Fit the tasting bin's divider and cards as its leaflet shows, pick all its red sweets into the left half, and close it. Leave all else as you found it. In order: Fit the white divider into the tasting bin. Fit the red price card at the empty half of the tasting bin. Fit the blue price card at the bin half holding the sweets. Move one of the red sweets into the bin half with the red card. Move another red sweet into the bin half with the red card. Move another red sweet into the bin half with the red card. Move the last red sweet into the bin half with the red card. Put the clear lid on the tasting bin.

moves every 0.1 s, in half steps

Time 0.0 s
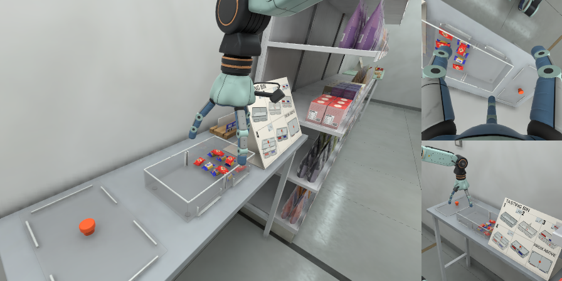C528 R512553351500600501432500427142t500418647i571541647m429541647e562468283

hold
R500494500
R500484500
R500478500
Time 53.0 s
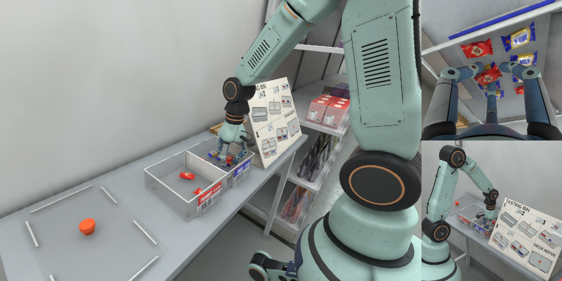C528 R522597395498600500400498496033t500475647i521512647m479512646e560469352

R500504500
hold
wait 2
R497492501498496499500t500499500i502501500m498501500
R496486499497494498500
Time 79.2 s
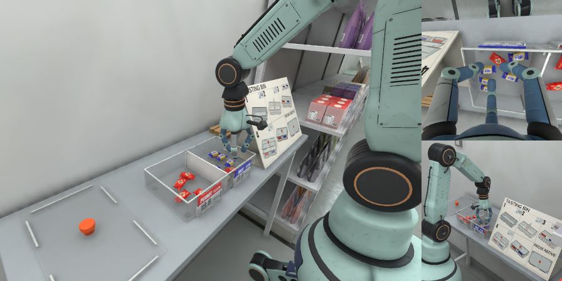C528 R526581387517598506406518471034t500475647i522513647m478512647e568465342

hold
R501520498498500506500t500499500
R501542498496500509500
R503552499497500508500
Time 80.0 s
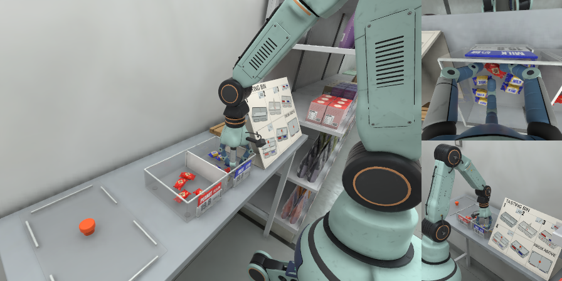C528 R527595387512599504405513470034t500474647i522513647m478512647e562467347

R500516500
R500510500
hold
hold
hold
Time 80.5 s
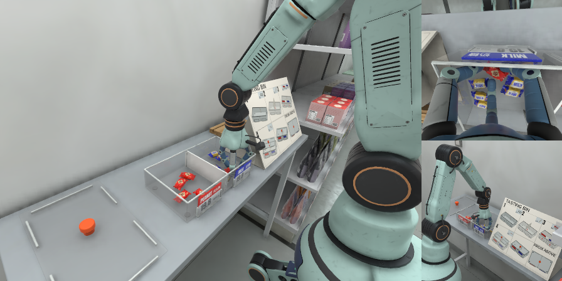C528 R527597387512599504405513470034t500474647i522513647m478512647e561468348

Rt500513500i490494500m510494500
R500502500t500504499i496498499m504498499
Rt500504500i497498500m504498500
Rt500502499i497499499m503499499
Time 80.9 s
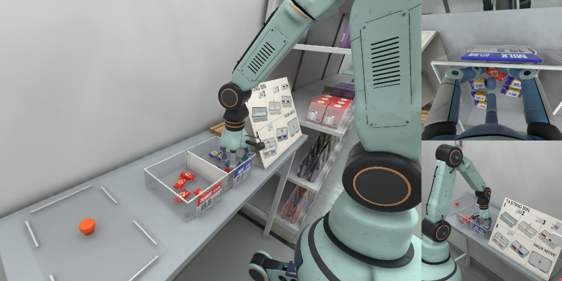C528 R527597387512599504405513470024t500481647i518510647m482510647e561468348

Rt500507498i493496497m508496497
Rt500507497i491496496m509495496
Rt500505498
hold
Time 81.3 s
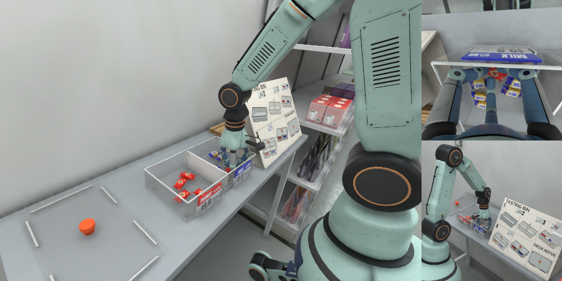C528 R527597387512599504405513470019t500485645i517509646m483508647e561468348

Rm509497496
hold
Rm509498496
hold
R500498500
R500480500
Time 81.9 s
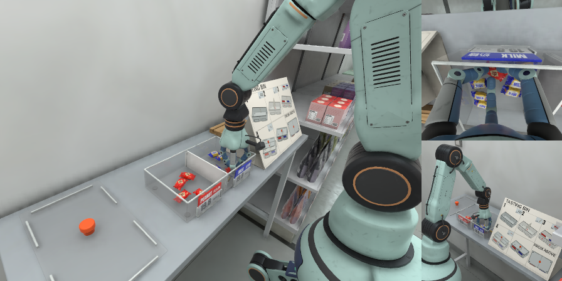C528 R527597387512599504405513470018t500486645i517508646m484508646e561468348

R498458499
R497430498499502502500m508497497
R488412492499506502500
R461434472500518500500
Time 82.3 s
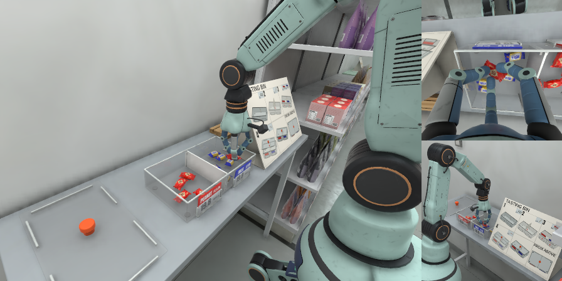C528 R525581385511599504404512474017t500488644i517508646m484507646e569464341

R432464451500530500500
R413486439498538499500
R411498435498540499500
R413510436500540500500
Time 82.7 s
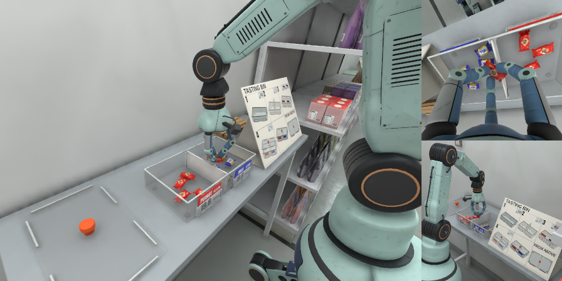C528 R509578374513599501401513497016t500488644i517508646m484507646e565466342

R420522440500538500500
R449550462499524502500
R476572482499512502500
R493566496
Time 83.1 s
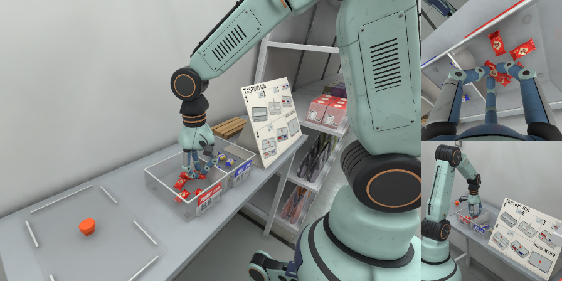C528 R497590365513599499402513516016t500488644i517508646m484507646e553470345

R499548497
R501534498
R500524500
R500514500
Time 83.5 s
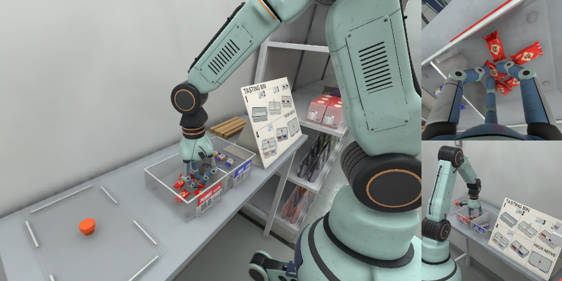C528 R497596365513599499402513516016t500488644i517508646m484507646e548473347

hold
hold
Ri494498498m506498498
R500502500i498499499m502499499
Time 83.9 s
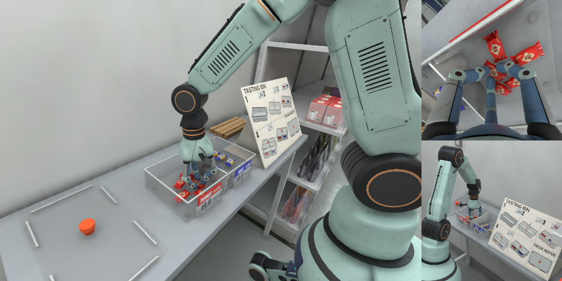C528 R497597365512599499402512516017t500488644i517507646m483507647e548473347

Rt500499500i501501500m499501500
R500496500t500496500i503502500m497502500
R500478500t500494501i505503500m495503500
R500456500t500490501i505504500m495504500
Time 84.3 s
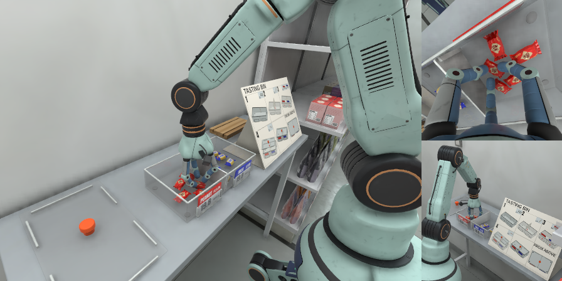C528 R497593365512599499402513516025t500483645i521510646m480509646e549472347

R500434500t500491502i503503500m496504500
R495422497500504500500t500493501i501502500m498503500
R478428486502514501500
R458444470502528504500i500501500m500501500
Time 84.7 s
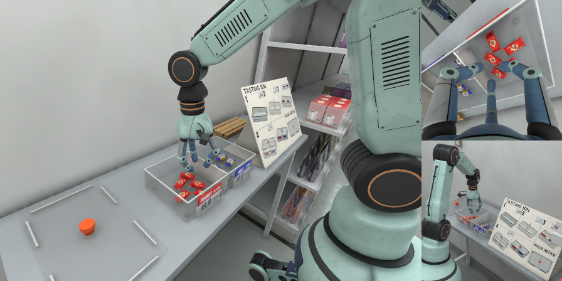C528 R494578363511599499403511523035t500475646i523512646m477513647e557468343

R433464452505540503500
R415482440505546503500
R406498432504548505500t500499501
R408510433504546505500
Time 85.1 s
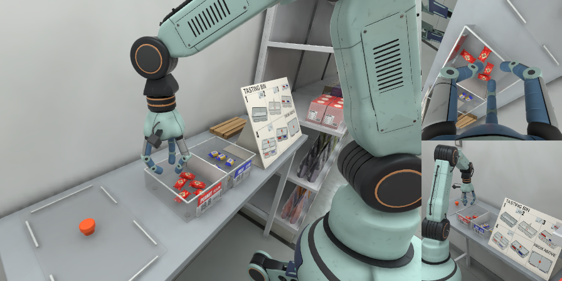C528 R476575350508600500417507555036t500474646i523513646m477513647e549471342

R408520433504546505500
R408528433503546507500
R408532433503548507500
R408532433501548506500
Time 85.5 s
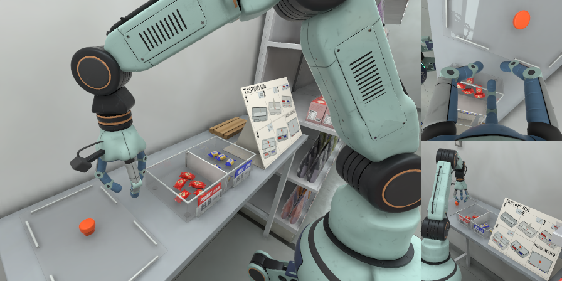C528 R458579337505600500437503578036t500474647i523513646m477513647e534480338

R413530436500546507500
R418530442500542507500
R439524455501532506500
R456516469499522504500
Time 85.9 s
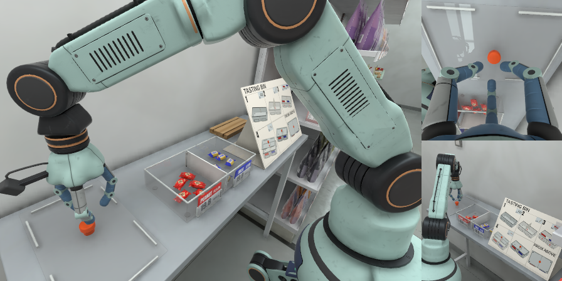C528 R442585325502600500463501593036t500474647i523513646m477513647e521491332

R477508485499512504500
hold
hold
hold
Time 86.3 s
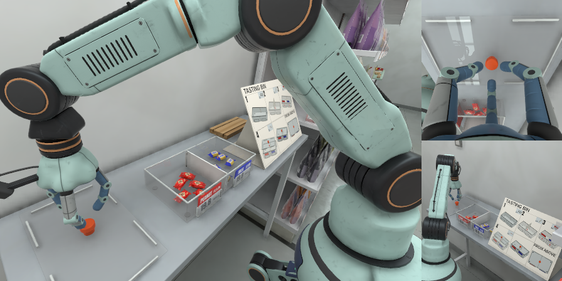C528 R439586323500600500468500595036t500474647i523513646m477513647e519493331

hold
R500516500t500495500i504503500m496503500
R500532500
R499540502
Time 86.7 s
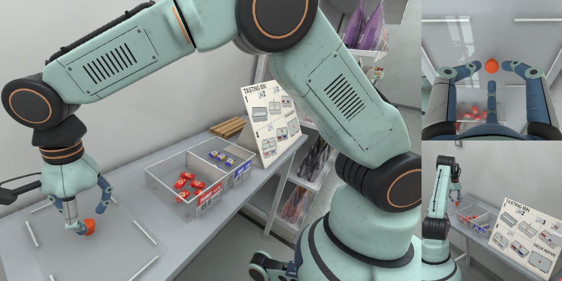C528 R438591323500600500468500595044t500469647i526515646m474515647e518494331

R499542502
R500534500m499500500
R500526500
R500514500
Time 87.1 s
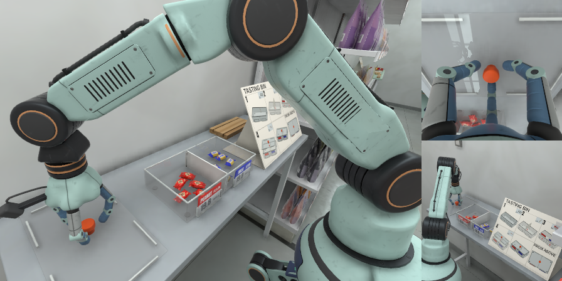C528 R438597323500600500468500595046t500469647i527516646m473516647e516496331

hold
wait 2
R500502500t500506500i496498500m504498500
hold
Rt500506500i496498500m504497500
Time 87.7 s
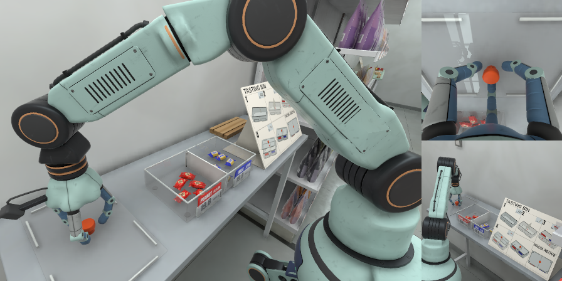C528 R438598323500600500468500595040t500473647i524514646m476514647e516497331

Rt500506500i496498500m504497500
Rt500506500i496498500m504497500
Rt500506500i496497500m504498500
Rt500506500i496497500m505498500
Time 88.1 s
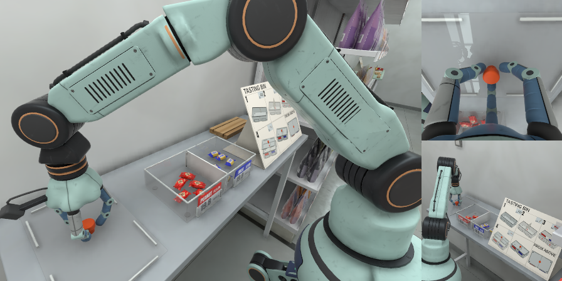C528 R438598323500600500468500595030t500479647i520512646m479511647e516497331

Rt500500499i496497500m505498500
Ri496498500m505497500
Rt500504499i497499499m503498499
R500502500t500511497i492496496m508495496
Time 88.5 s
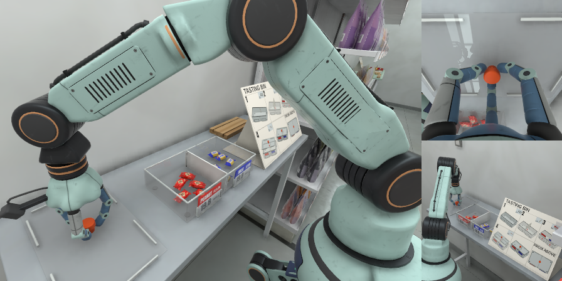C528 R438597323500600500468500595024t500480647i518510647m483510647e516497331

Rt500516494i486492492m514492492
R500498500t500515493i485491491m515491491
R500478500500498500500t500513494
R503454502500496500500i486490492m514490492
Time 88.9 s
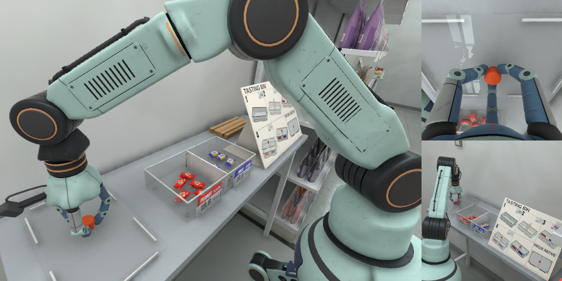C528 R438596323500600500467500595019t500484646i516510646m485510646e516496331

R512426510500486500500
R528406523499472497500
R554410542498458496500
R574428558498450496500
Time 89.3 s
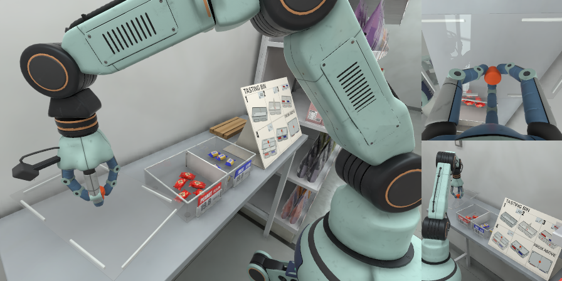C528 R447577330502600499445502584019t500484646i516510646m485510646e525487334

R586450570498444499500
R590470575498442499500
R588486577498440496500
R588496577498440496500
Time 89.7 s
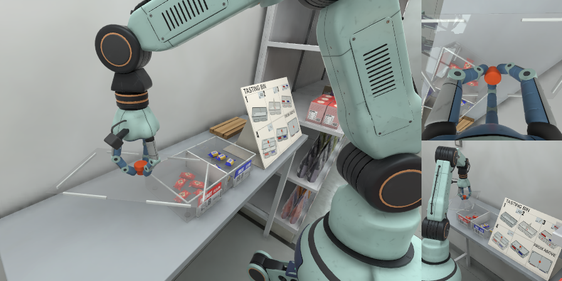C528 R464572343503600499418503557019t500484646i516510646m485510646e542475340

R586504577499440497500
R587506578498440499500
R586506577497440498500
R585508579497440498500
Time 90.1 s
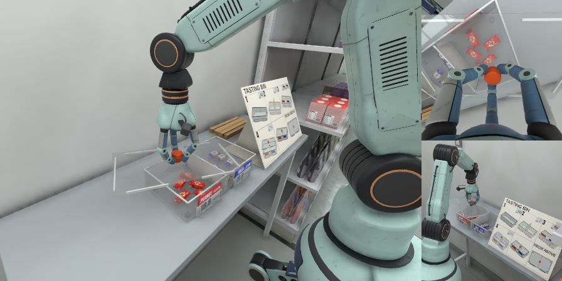C528 R485573362504600498401504511019t500484646i516510646m485510646e555469343

R582510575497442498500
R582512572499444497500i487489492
R565512557499454497500
R546508539498468499500
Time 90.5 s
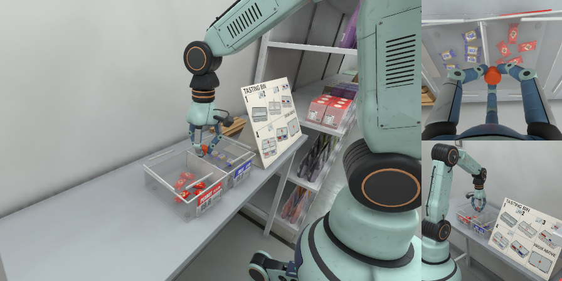C528 R500576375505600498404505474019t500484646i516509646m485510646e562467344

R522504521500484500500
hold
R500500500501500498500
hold
